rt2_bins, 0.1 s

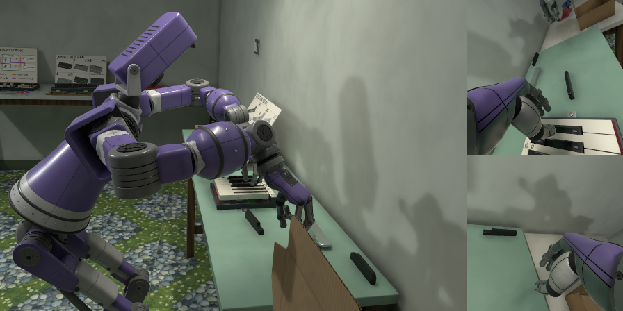R 499 -446 973, 0 -1 -100, 70 -71 1, 27, tips 15 26 125, 24 68 126, 6 68 125, -10 40 66. L 500 -20 918, 0 1 -100, -50 86 1, 26, tips 15 -26 125, 24 -67 125, 6 -67 125, -10 -40 66. Base. Camera 192 -1229 1415, 19 93 -32, 98 -18 5

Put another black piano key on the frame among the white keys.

0 128 128 128 128 128 128 183 128 128 128 128 128 128 128 128 128 128 128 128 127 115 128 128 128 158 187 128 128 128 128 128 128 128 128 128 128 128 128 128 128 128
